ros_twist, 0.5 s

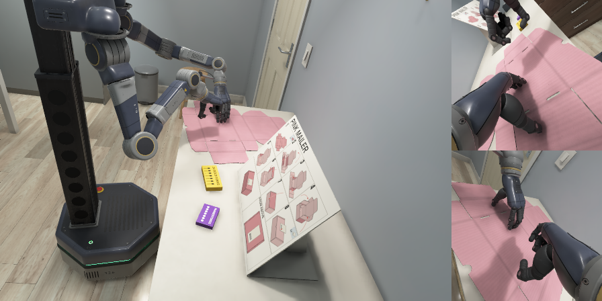R 454 -78 86, 11 5 -99, 90 42 12, 28, tips 16 17 107, 16 77 107, 6 43 74, -10 40 66, -22 39 60. L 524 68 15, 1 -3 -100, 0 100 -3, 96, tips 15 11 123, 21 -106 124, 4 -106 125, -13 -107 122, -28 -104 102. Base. Camera 178 -1123 660, 28 78 -56, 96 -24 15

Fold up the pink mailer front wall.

right_twist: {linear: {x: -0.160, y: 0.064, z: -0.059}, angular: {x: -0.04, y: 0.07, z: 0.00}}
right_gripper: {position: 0.028}
right_thumb: {thumb_x: 0.000, thumb_y: 0.000, thumb_z: 0.000}
right_index: {index_x: 0.000, index_y: 0.000, index_z: 0.000}
right_middle: {middle_x: 0.000, middle_y: 0.000, middle_z: 0.000}
right_ring: {ring_x: 0.000, ring_y: 0.000, ring_z: 0.000}
right_little: {little_x: 0.000, little_y: 0.000, little_z: 0.000}
left_twist: {linear: {x: -0.001, y: 0.000, z: 0.000}, angular: {x: 0.00, y: 0.00, z: 0.00}}
left_gripper: {position: 0.096}
left_thumb: {thumb_x: 0.000, thumb_y: 0.000, thumb_z: 0.000}
left_index: {index_x: 0.000, index_y: 0.000, index_z: 0.000}
left_middle: {middle_x: 0.000, middle_y: 0.000, middle_z: 0.000}
left_ring: {ring_x: 0.000, ring_y: 0.000, ring_z: 0.000}
left_little: {little_x: 0.000, little_y: 0.000, little_z: 0.000}
cmd_vel: {linear: {x: 0.000, y: 0.000}, angular: {z: 0.000}}
